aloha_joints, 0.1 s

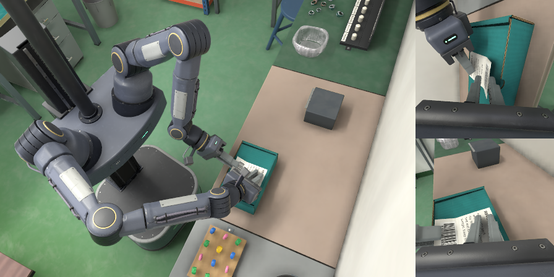R joints 10 91 57 61 -38 37 115, 594 167 83, 6 82 -56, 100 -7 0, 11. L joints -10 54 1 127 33 -63 68, 508 151 91, 81 16 -57, -56 -11 -82, 14. Torso joints 579. Base. Camera 851 -248 1179, -38 34 -86, 79 61 -10
[-0.169, 0.949, 0.013, 2.209, 0.577, -1.091, 1.178, 0.13, 0.179, 1.591, 1.000, 1.063, -0.659, 0.648, 2.014, 0.10, 0.579, 0.000, 0.000, 0.000]

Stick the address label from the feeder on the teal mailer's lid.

[-0.178, 0.936, 0.018, 2.229, 0.589, -1.099, 1.179, 0.13, 0.176, 1.593, 0.992, 1.061, -0.664, 0.650, 2.015, 0.10, 0.579, 0.000, 0.000, 0.000]
